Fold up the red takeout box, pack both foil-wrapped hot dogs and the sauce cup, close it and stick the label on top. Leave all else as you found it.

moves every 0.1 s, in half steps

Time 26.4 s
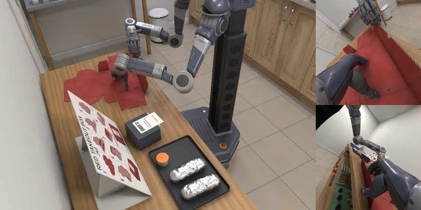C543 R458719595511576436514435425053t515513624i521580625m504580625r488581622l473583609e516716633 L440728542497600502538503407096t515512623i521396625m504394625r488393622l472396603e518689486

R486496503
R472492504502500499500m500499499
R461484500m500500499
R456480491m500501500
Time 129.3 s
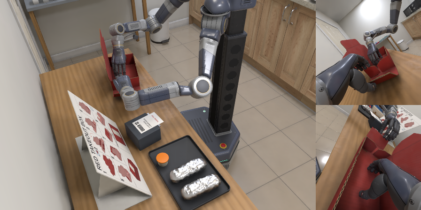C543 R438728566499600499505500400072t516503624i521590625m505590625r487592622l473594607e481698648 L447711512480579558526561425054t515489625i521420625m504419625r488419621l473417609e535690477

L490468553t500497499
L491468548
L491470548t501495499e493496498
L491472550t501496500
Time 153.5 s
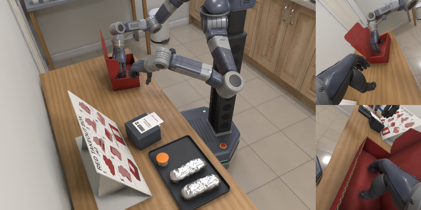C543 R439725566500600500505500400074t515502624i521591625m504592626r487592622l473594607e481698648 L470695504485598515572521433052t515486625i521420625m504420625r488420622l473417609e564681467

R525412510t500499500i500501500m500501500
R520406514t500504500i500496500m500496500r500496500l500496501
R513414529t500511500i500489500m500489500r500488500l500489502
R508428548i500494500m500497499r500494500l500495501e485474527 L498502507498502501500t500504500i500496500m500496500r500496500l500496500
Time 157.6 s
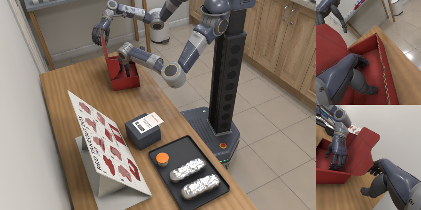C543 R409699601485588455473453416052t515513624i521581625m503580625r487581622l473583609e488698661 L440728562500600500552500415076t515500624i521408625m504410624r488407622l472406608e507679486

hold
Lt501498500m499496501
R502500499 Lm499496502
R519498506500502500500 Lm499495502
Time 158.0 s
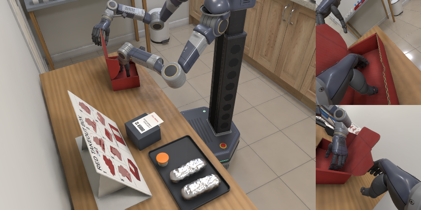C543 R409699601485588455472453416052t515513624i521581625m503580625r487581622l473583609e488698661 L439728562499600500552501415076t515500624i521408625m505410624r488407622l472406608e507679486

R536498510500504500500 Li501500501
R537500507497510497500 Lm499494502
R530500501493516494500e540524498
R527500498493518494500e539524496 Lt500497501m498493502
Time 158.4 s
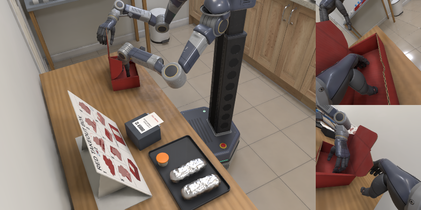C543 R416699602484587454463451421052t515513624i521581625m503580625r487581622l473583609e496704661 L440728562499600501552501415076t515500624i522407626m505410625r488407622l472406608e508679486

R526500496493518494500i501499500
R525500493492518495500 Li499500499m498492501
R526500490492518495500 Lt501497500
R525500488493518494500 Lm498491501
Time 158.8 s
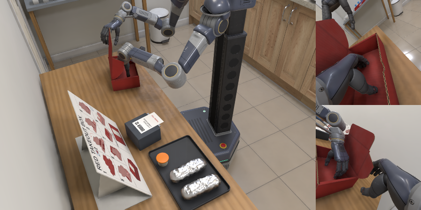C543 R422699601481585451450449430052t515513624i521580625m503580625r487581622l473583609e505709658 L440728562499600501552501415075t515499624i521408625m504410625r488407622l472406608e508679486

R525500486493518494500
R526500484493518494500 Lm498491501
R525500480493516494500 Lm498490501
R522500479493516494500
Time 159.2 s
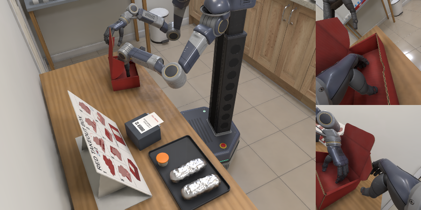C543 R426699598477584450438448441051t515513624i520579625m503580625r487581622l473583609e513714652 L440728562499600501552501415076t515499624i521408625m504409625r488407622l472406608e508680486

R523502476493516494500i501501500 Lm498489501
R521502475493516494500i502502500 Lt501496501
R517500472493516494500
R515500471493518494500i502502500
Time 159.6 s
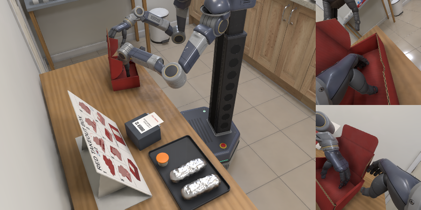C543 R429699594475582449429448452052t515513624i520579625m503580625r487581622l473583609e520716646 L440728562499600501552501415077t515499624i521408625m504407625r488407622l472406608e508679486

R515500471493516494500 Lm499491501
R513500472493516494500i502502500
R508500471493516494500
R506502470494516496500 Lm499493501
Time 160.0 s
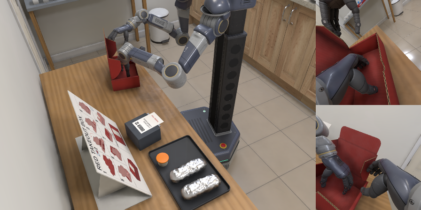C543 R432699588471581449420450467052t515513624i521580625m503580625r487581622l473583609e526718641 L440728562499600501552501415077t515498625i521408625m503405625r488407622l472406608e508679486

R506504470493518494500
R502502471493518494500 Lt500497500m500495501
R498502473493518494500
R496502474493518494500 Lm500496501
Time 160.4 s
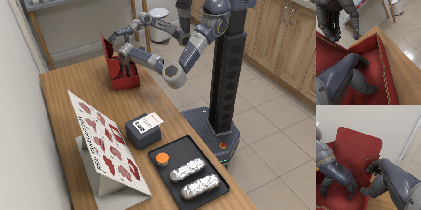C543 R432699582467580449414452481052t515513624i522580625m503580625r487581622l473583609e528718639 L439728562499600501552501415077t516499624i521408625m504405626r488407622l472406608e508679486

R496502474493518494500
R491502469491524493500i500502500 Lm500497500
R483502466488530490500
R479500467488530490500i499502501
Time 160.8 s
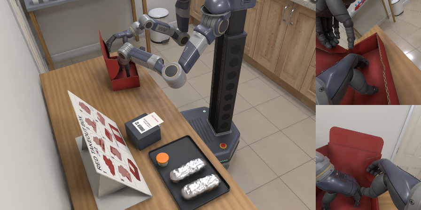C543 R429700576462578450409458502052t515513624i522581625m503580625r487581622l473583609e524718640 L439728562499600501552501415077t516499624i521408625m504405625r488407622l472406608e508679486

R477500474491528493500 Lm500498501
R482500486494518496500 Lt499497500m500499501
R485500495m501500500
R491500499i500501500 Lm500500501
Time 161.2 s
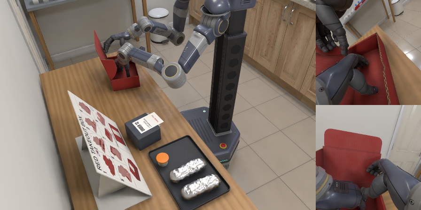C543 R425699573459577451409460514052t515513624i521580626m504580625r487581622l473583609e516716640 L439728562499600501553501415078t516499624i521408625m504405625r488407622l472406608e508679486

R499500503500496500500
R519502516506484504500 Lm500500502
R537502535512472508500i500502499 Lm500501502
R537498548512468510500
